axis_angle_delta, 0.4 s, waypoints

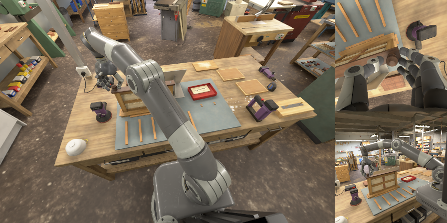R 683 365 300, 0 0 -100, 36 93 0, 39, tips 0 -32 176, 30 30 178, 0 30 178, -30 30 178. Base. Head -11 53. Camera 12 143 847, 59 -11 -80, -19 -98 0

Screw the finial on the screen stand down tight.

position: 0.2 0.0 0.0; rotation: 0.00 0.00 1.00 46.6; gripper: 3.9; thumb: 0.0 0.0 0.0; index: 0.0 0.0 0.1; middle: 0.0 0.1 0.0; ring: 0.0 0.0 0.0
base: 0.0 0.0 0.0
